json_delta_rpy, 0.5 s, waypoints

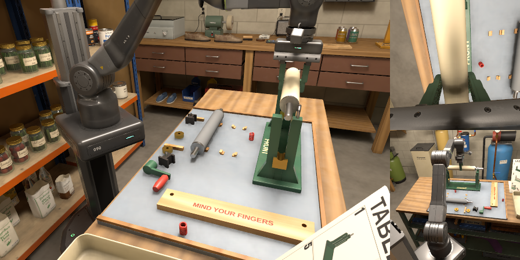R 652 331 227, 0 0 -100, -85 -52 0, 44. Base. Camera 1025 -314 468, -68 56 -47, 64 77 -1

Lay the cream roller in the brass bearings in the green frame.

{"arm": {"position": {"x": -1.8, "y": -0.3, "z": -71.4}, "rotation": {"roll": 1.4, "pitch": 1.1, "yaw": 0.4}, "grip": 0.31}}
